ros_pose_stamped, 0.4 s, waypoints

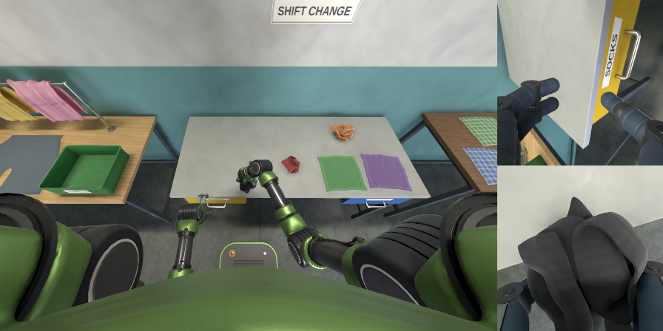R 473 10 932, 0 0 -100, -24 -97 0, 23, tips 0 -20 146, 12 21 147, -12 20 147. L 373 234 923, 71 1 -71, -71 0 -71, 44, tips 0 31 146, 12 -30 146, -12 -30 147. Base. Head 0 60. Camera 99 0 1796, 50 0 -87, 0 -100 0
right_pose: {position: {x: 0.4728, y: 0.0103, z: 0.9320}, orientation: {x: 0.993, y: -0.118, z: 0.000, w: 0.001}}
right_gripper: {position: 0.0233}
right_thumb: {thumb_x: 0.0000, thumb_y: -0.0198, thumb_z: 0.1458}
right_index: {index_x: 0.0115, index_y: 0.0209, index_z: 0.1467}
right_middle: {middle_x: -0.0115, middle_y: 0.0202, middle_z: 0.1466}
left_pose: {position: {x: 0.3727, y: 0.2340, z: 0.9228}, orientation: {x: -0.653, y: 0.654, z: -0.267, w: 0.273}}
left_gripper: {position: 0.0445}
left_thumb: {thumb_x: 0.0000, thumb_y: 0.0313, thumb_z: 0.1456}
left_index: {index_x: 0.0115, index_y: -0.0301, index_z: 0.1463}
left_middle: {middle_x: -0.0115, middle_y: -0.0304, middle_z: 0.1465}
base: {forward: 0.0000, left: 0.0000, turn_left: 0.000}
head: {pan: -0.001, tilt: 1.047}

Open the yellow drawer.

right_pose: {position: {x: 0.4728, y: 0.0101, z: 0.9322}, orientation: {x: 0.993, y: -0.118, z: 0.000, w: 0.001}}
right_gripper: {position: 0.0217}
right_thumb: {thumb_x: 0.0000, thumb_y: -0.0193, thumb_z: 0.1459}
right_index: {index_x: 0.0115, index_y: 0.0192, index_z: 0.1460}
right_middle: {middle_x: -0.0115, middle_y: 0.0187, middle_z: 0.1459}
left_pose: {position: {x: 0.3727, y: 0.2338, z: 0.9229}, orientation: {x: -0.653, y: 0.654, z: -0.268, w: 0.273}}
left_thumb: {thumb_x: 0.0000, thumb_y: 0.0315, thumb_z: 0.1456}
left_index: {index_x: 0.0115, index_y: -0.0303, index_z: 0.1463}
left_middle: {middle_x: -0.0115, middle_y: -0.0302, middle_z: 0.1465}
base: {forward: -0.0103, left: -0.0081, turn_left: -0.001}
